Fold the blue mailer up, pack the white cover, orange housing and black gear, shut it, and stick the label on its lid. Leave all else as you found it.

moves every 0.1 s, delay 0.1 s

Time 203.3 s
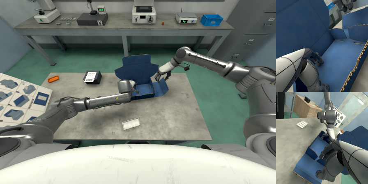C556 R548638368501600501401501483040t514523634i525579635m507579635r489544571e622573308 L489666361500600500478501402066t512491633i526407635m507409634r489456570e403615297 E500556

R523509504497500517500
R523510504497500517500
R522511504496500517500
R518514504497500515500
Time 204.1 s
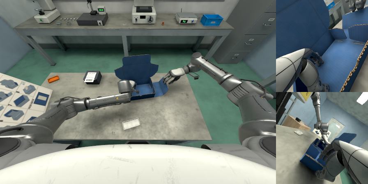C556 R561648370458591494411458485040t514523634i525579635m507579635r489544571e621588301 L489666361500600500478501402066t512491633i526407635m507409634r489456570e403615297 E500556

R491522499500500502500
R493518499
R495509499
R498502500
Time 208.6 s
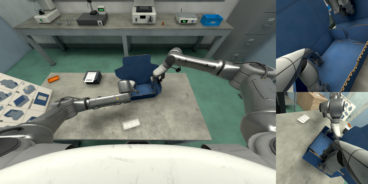C556 R541642367524597504404524484000t518544634i525557635m507557635r489547560e616571313 L489666361500600500478501402066t512491633i526407635m507409634r489456570e403615297 E500556

R482496498503500485500t505541476e476491519
R482497498503500486500t505541476e475492518
R482498498503500486500t505541476e473494517
R481498497503500486500t504541476
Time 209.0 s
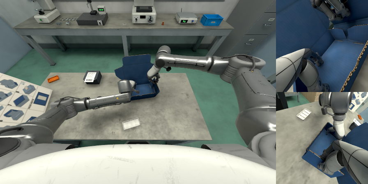C556 R535640366544590508412544485000t518544634i525557635m507557635r489547560e607568321 L489665361500600500478501402067t512491633i526407635m506409634r489456570e403615297 E500556

R481499497502500486500t504541476
R481499498502500486500t504541476
R485498498502500488500t504541476
R492498499t504541476
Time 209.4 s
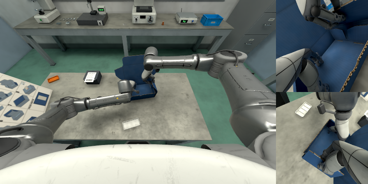C556 R528640364561579511423562487000t518544634i525557635m507557635r489547560e594567327 L489666361500600500478501402067t512491633i526407635m506409634r489456570e403615297 E500556

R497498500t504541476
Rt504541476
Rt504541476
Rt504541476
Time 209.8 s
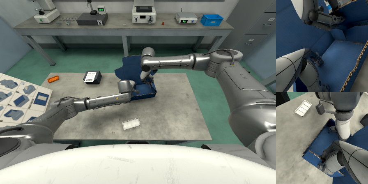C556 R527640364563577511424564487000t517544634i525557635m507557635r489547560e590566328 L489666361500600500478501402067t512491633i526407635m506409634r489456570e403615297 E500556

Rt504541476
R499499500t501524489i497487494m499488493
Rt500502499i500499499m500499499
Rt500499500i500501500m500501500
hold
Rt500500499i499500500m499500500
Ri500501500m500501500
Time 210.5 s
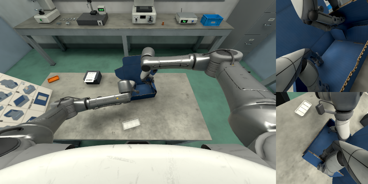C556 R527640364563577511424564487001t517541634i526559636m507559636r489547560e590566329 L489666361500600500478501402067t512491633i526407635m506409634r489456570e403615297 E500556

Rt500497500i500504500m500504500
Rt499492500i500508499m500508499r500498505
Rt498488501i500510500m500510500r500497507
Rt498485500i500511500m500511500r500497507
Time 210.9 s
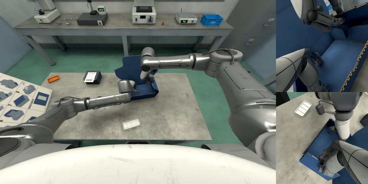C556 R527640364563577511424564487008t516538634i525562635m507563635r489547561e590566329 L489666361500600500478500402067t512491633i526407635m506409634r489456570e403615297 E500556

Rt498487499i500508500r500499506
Rt499491499
Rt500499500m500502500r500500503
Rt501505501
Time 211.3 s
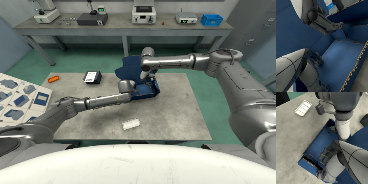C556 R527640364563577511424564487036t514521633i525573635m507573635r489544570e590566329 L489666361500600500478500402067t512491633i526407635m506409634r489456570e403615297 E500556

hold
Rt501506500
hold
Rt501503500
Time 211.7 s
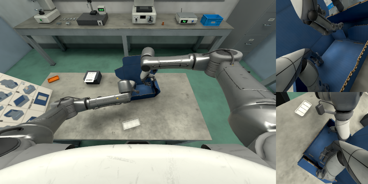C556 R527640364563577511424564487032t514526634i525574635m507574635r489544571e590566329 L489666361500600500478500402067t512491633i526407635m506409634r489456570e403615297 E500556

R501497501500500503500
R505489501498500509500
R506480501497500514500
R502473501498500514500t500499500
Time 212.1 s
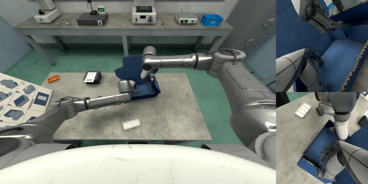C556 R528638364559580510421560487030t515528634i525574635m507574635r489544571e594566327 L489666361501600500478500402067t512491633i526407635m507409634r489456570e403615297 E500556

R503473501498500513500
R511481503497500515500
R521490506496500517500
R529497507496500518500
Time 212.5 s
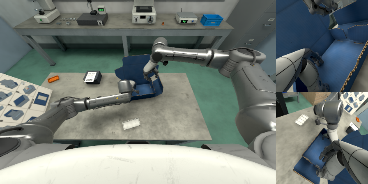C556 R530628365540591508410541485030t515527634i525574635m507574635r489544571e605563323 L489666361501600500478500402067t512490633i526407635m507409634r489456570e403615297 E500556

R532501508497500518500
R533502508497501518500
R532503508496501518500
R530506507496500517500e518508482
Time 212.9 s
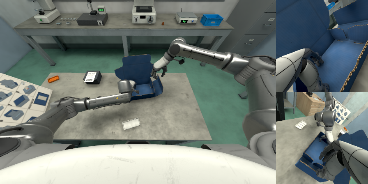C556 R540627367517598504403518484030t515527634i525574635m507574635r489544571e619566312 L489666361500600500478501402067t512491633i526407635m507409634r489456570e403615297 E500556

R528510507496500517500e513511484
R524514506496501517500e507519487
R522518505496501517500
R521520504497501517500
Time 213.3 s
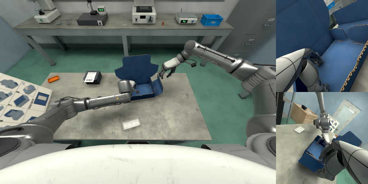C556 R553631370487599498402487484030t515527634i525574635m507574635r489544571e625571305 L489666361500600500478501402067t512491633i526407635m506409634r489456570e403615297 E500556

R519521504497502517500
R516522504496502517500
R512523503495502517500
R507524502495502517500
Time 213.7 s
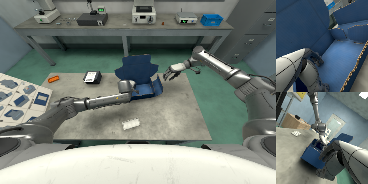C556 R560639372462592494409461488030t515527634i525574635m507574635r489544571e624583301 L489666361500600500478501402067t512491633i526407635m506409634r489456570e403615297 E500556

R504525502496502517500
R503526502496502516500
R501521501496502513500
hold
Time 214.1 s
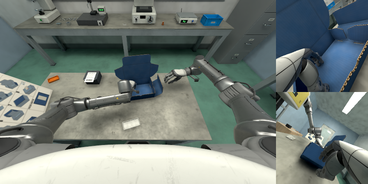C556 R562649373438578490422438494030t515527634i525574635m507574635r489544571e614594304 L489666361500600500478501402067t512491633i526407635m506409634r489456570e403615297 E500556

R498502500499500501500
hold
hold
R482504497499501503500e497506498
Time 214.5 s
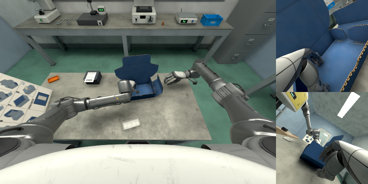C556 R562652372433574489426433496030t515527634i525574635m507574635r489544571e610596306 L489666361500600500478501402067t512491633i526407635m506409634r489456570e403615297 E500556

R465508493498502508500e492515495
R464505493498502510500e489517496
R471498496498501511500
R474494496498500512500
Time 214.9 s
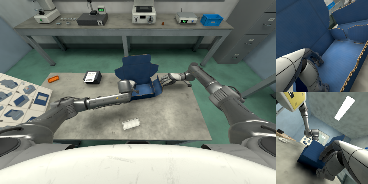C556 R551653370427567489433426499030t515527634i525573635m507574635r489544571e607601304 L489666361500600500478501402067t512491633i526407635m506409634r489456570e403615297 E500556

R473494496498500511500i501501501e484517496
R473494496499500508500
R473494496
R474496496500500498500
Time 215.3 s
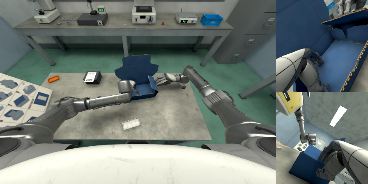C556 R541650369418556488444417501030t515527634i526574636m507574635r489544571e602607302 L489666361500600500478501402067t512491633i526407635m506409634r489456570e403615297 E500556

R477498497501500493500
R484500497503499488500
R490500498504499484500
R494500499504499482500m500500501
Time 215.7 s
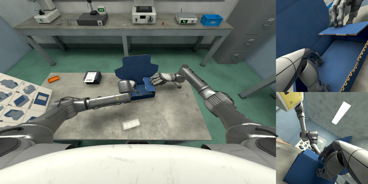C556 R531649367423563488437422498031t515527634i526574636m507574635r489544571e604607300 L489666361500600500478501402067t512491633i526407635m506409634r489456570e403615297 E500556

R494500499504499482500e516481505
R494501499504499482500
R495501500504499481500
R494501500504498481500
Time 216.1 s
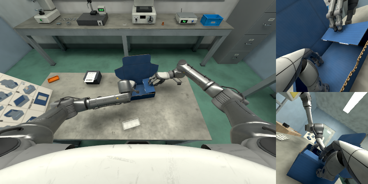C556 R530650367443582491419442493031t515527634i526574636m507575636r489544571e612600301 L489666361500600500478501402067t512491633i526407635m506409634r489456570e403615297 E500556

R495501499504498481500m500499500
R495502499504499481500
R495503500503499481500
R495503500503498482500e496478516
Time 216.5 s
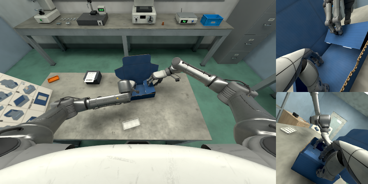C556 R529651367468595495406468488031t515527634i526574636m507575636r489544571e614591306 L489666361500600500478501402067t512491633i526407635m506409634r489456570e403615297 E500556

R496503500503498482500m500498499
R496503499503499481500
R495503499503500481500
R495504500503500481500
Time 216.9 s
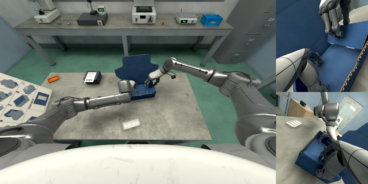C556 R528653366495600499401495485031t515527634i526574636m507574635r489544571e612582312 L489666361500600500478500402067t512491633i526407635m506409634r489456570e403615297 E500556

R496504500503500481500
R496504500503500481500t500502500
R497504500503500481500m500500501
R498504500503500481500
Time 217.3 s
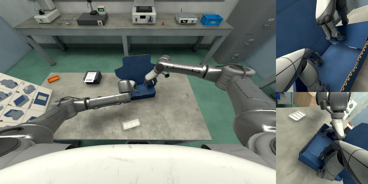C556 R528654366523597503404524486031t515527634i526574636m507573635r489544571e605577319 L489666361500600500478501402067t512491633i526407635m506409634r489456570e403615297 E500556

R498504500503500481500m499501501
R498504500503500481500t500499500
R499503500503500481500
R500503501503500480500
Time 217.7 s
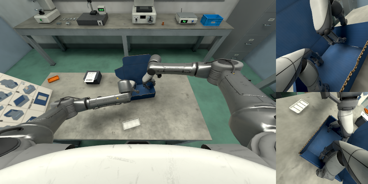C556 R528655366549587507414550487031t515527635i526574636m506574635r489544571e595575325 L489666361500600500478500402067t512491633i526407635m506409634r489456570e403615297 E500556

R501504501503500480500m500499500
R502504501503500480500t500502499
R502504501502500482500m501498500
R503503501501500488500
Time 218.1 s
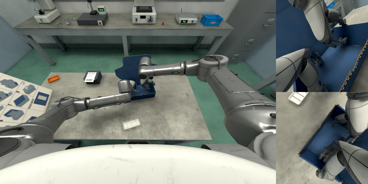C556 R529655366572569511432573490034t514525635i526574636m506576635r489544571e582573330 L490666361501600500478500402067t512490633i526407635m507409634r489456570e404615298 E500556

Rt501504499m500496500
Rt501507499i499495499m500497500
Rt501514497i499491498m500494498r500500497
R504501501500501500500t502523494i498487497m500490497
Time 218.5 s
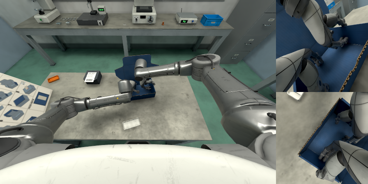C556 R529655366578561512439579491034t514525634i526575636m507577635r489544571e577573331 L490665361501600500478500402067t512490633i526407635m507409634r489456570e404615297 E500556

R505500502499501504500t504536487i497480494m499483494r500500497e508496499
R506499503498500509500t505544481i496475492m499478492r500500497
R507499503498500513500t505542481i497477491r500500497
R507501502497500516500t504540481i497477491r500500497
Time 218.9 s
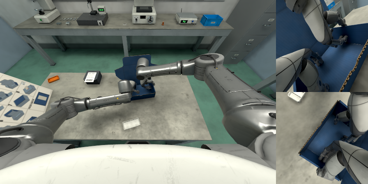C556 R530655367573567511434574490024t515531633i525571635m507572633r489544567e581572330 L490666361501600500478500402067t512490633i526407635m507409634r489456570e404615297 E500556

R507503501497500517500t504537483i498479492r500501497
R507503501497500517500t503535484r500501497
R506503501497500517500t503534484i498480492m499483493r500501497
R506503501497500517500t502532484i498479492m499483493r500501497
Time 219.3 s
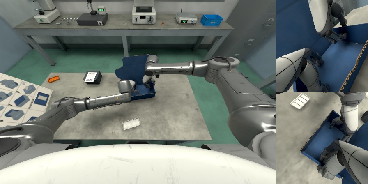C556 R530655367553584508417554488011t517540631i524566634m507568633r489545563e594574325 L489666361501600500478500402067t512490633i526407635m507409634r489456570e403615297 E500556

R506502501497500518500t502531484m499483493
R506502501497500518500t501531485i497480492m499483493r500501499
R506503500497500518500t501530486r500501499
R506503500497500518500t500529486
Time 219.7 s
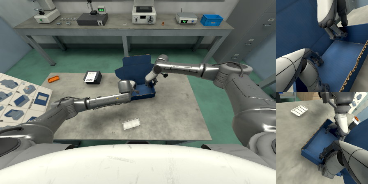C556 R531655368529596504405529486005t518543630i526564634m507565633r489546561e605577319 L489666361501600500478501402067t512491633i526407635m507409634r489456570e403615297 E500556

R506504501497500517500t500528486i497479491
R505504501498500516500t499526487m499484492
R503507500498500510500t499525487
R500509500t498525487
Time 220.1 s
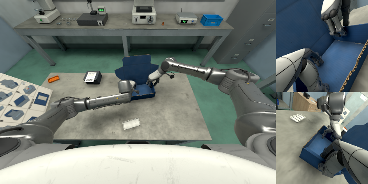C556 R532656368504600501401504485003t518546630i525565634m506565633r489546560e611581313 L489666361501600500478500402067t512491633i526407635m507409634r489456570e403615297 E500556

R499509500t498525487m500484491
Rt503529484i497481492m500486493
Rt503529484
Rt503529484
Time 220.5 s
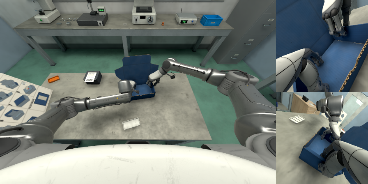C556 R531656368501600500401501485003t518545630i524564634m505564633r489546560e611582314 L489666361500600500478500402067t512490633i526406635m507409634r489456570e403615298 E500556

Rt503529484
R500511500500501499500t503529484 L497515498
R500514500501501498500t503529484 L497513498
R499516500501500496500t503529484 L497511498
R498518500501500494500t503529484e493501505 L497509498
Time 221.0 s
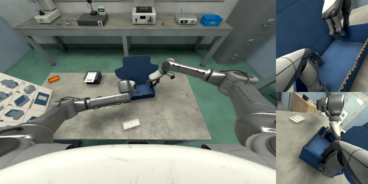C556 R531656368503600501401503485002t518545630i524563634m505564632r489546560e611582314 L489666362500600500478500402067t512489633i526406635m507408634r489456570e403615298 E500556

R498519500501501491500t503529484
R499517499501501491500t503530484
R500517500500501494500t503531484
Rt503532483
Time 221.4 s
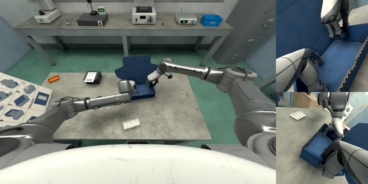C556 R531657368512599503402513485003t518543630i523561633m505562630r489546560e609580317 L489666361500600501478501402066t512488633i526406635m507407635r489456570e403615298 E500556

Rt504532483
Rt504533483
Rt504533483
Rt504533483
R502515500t503530485i499486495m501491497 Lt500496500i500506500m500508500
R501513500499499501500t502523490i500490497m501495499 Lt500491500i499508500m500511500r500500499
R501511500499499503500t501518493i500493498m501497500 L498506499t501486499i499510500m500513499r500500497
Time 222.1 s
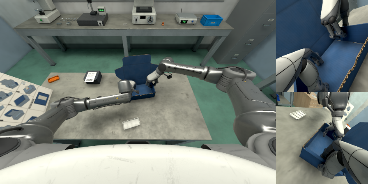C556 R531657368514599503402514485003t517542631i524561633m506561630r489546560e608580317 L489665361500600501479501402064t512489633i526409635m507408635r489456570e403615298 E500556

R501509499499499504500t501514495i499494498m500499501 L500488497t501483499i499509500m500511499
R500505499499500504500t500512496i499495498m500500501 L502468495502499501500t501484499r500500497e497490508
R500502498500500503500t500510497i499496499m500500501 L506452493504499501500t500490499i500507500m500506500r500500497e500486513
Rt500508497i500497499 L510451488504498500500t500492499i500507499m500507500e505489513
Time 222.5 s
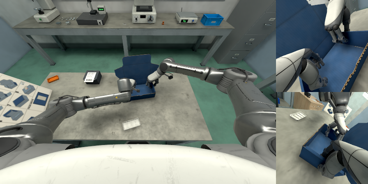C557 R531658367509600501402509484005t517541631i525562633m506563632r489546560e609580314 L490657358500600502480502402037t515473633i525418635m507421634r489456566e402613297 E500556

Rt500507498 L520462483506496499500t499505501i501501500m500499501r500501506
Rt500508498i500494499m500497500 L530476478508494497500t499504502i500502501m500500502
Rt500508498i499495499 L538488474509492496500t500502502i500502501m500503501
Rt500508498m500498499 L541495472510492496500i500504501m500504501
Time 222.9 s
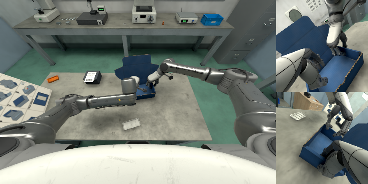C557 R531658367508600501402508484005t517541632i525562634m506562633r489546560e610581313 L499643351503599512487512402035t515474634i525422636m507423635r489457571e408614300 E500556

Rt500509498i499495499m500498499 L539503474510493496500i500506500m500504500e538520492
Rt500509498 L532511478508494496500t500495499i500504499m500502499r500499499e531516491
Rt500508498 L518521487t500499500m500501500r500499500e516512489
Rt500508497 L505526496502499499500i500501500e503508490
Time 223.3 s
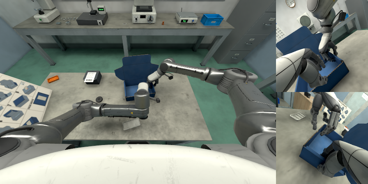C557 R530658367508600502402508484005t517541633i525562635m507563633r489546560e609581314 L514645342506597525498525403025t515469634i525428635m507428635r489457571e424623297 E500556

Rt500508497 L498519503e497502496
Rt500508497 L497507507
Rt501509497m500497499 L498500507
L499500506
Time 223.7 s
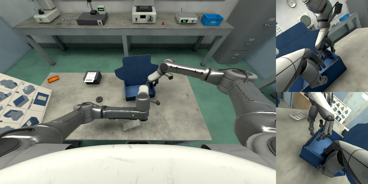C557 R531658367508600502402508484005t517541632i525562635m507563633r489546560e609581314 L515652344506596526498526404026t515470634i525429636m507428636r489456571e425625294 E500556

L499500504
L499499503
L499500502
Lt501497500
